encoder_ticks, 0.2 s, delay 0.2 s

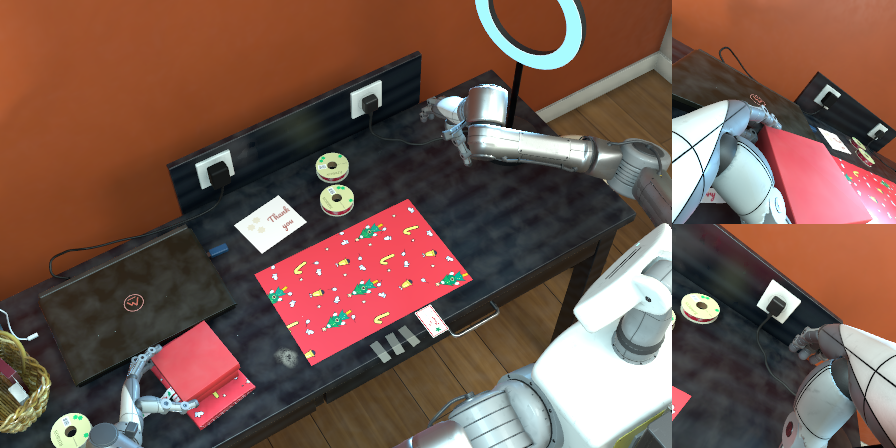R joints 58 37 -45 100 36 -91 60, 739 -146 149, 0 0 -100, 100 -5 0, 104, tips 7 -26 126, 25 128 124, 6 128 125, -11 129 121. L joints 17 61 7 52 128 -77 -7, 578 597 59, 11 -94 -33, -99 -12 0, 104, tips 8 14 129, 26 -122 128, 7 -122 128, -10 -120 128. Torso joints 613. Camera -292 665 1639, 52 -27 -81, -51 -86 -4
2708,2468,1539,3187,2460,1009,2729,104,7,-26,126,25,128,124,6,128,125,-11,129,121,2236,2745,2130,2637,3504,1175,1965,104,8,14,129,26,-122,128,7,-122,128,-10,-120,128,613

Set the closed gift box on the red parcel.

2708,2467,1538,3185,2460,1009,2729,104,7,-26,125,25,128,125,6,128,125,-11,129,121,2240,2739,2129,2624,3500,1169,1956,104,-3,-11,132,24,-106,132,7,-113,130,-9,-114,130,613
